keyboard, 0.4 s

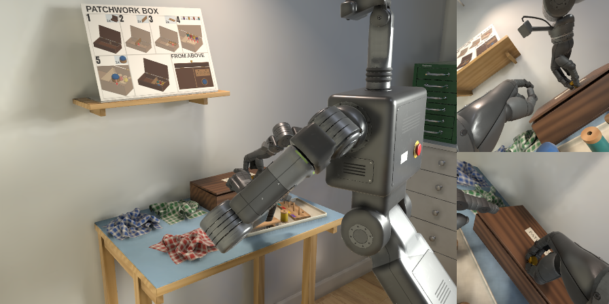R 83 504 1488, -9 99 5, -83 -10 55, 3, tips 16 36 122, 25 54 125, 6 53 124, -10 40 60, -21 40 54. L 20 493 1350, -37 53 76, 22 85 -48, 0, tips 33 -78 94, 29 -110 121, 5 -40 64, -10 -38 59, -22 -37 55. Base. Camera 604, 0 26 97, 100 2 0

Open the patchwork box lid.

R> d1 r4 s2 k1 l1 x3 thumb -1 -4 3 index 0 2 1 middle 0 2 1 ring 0 1 -2 little 0 1 -2
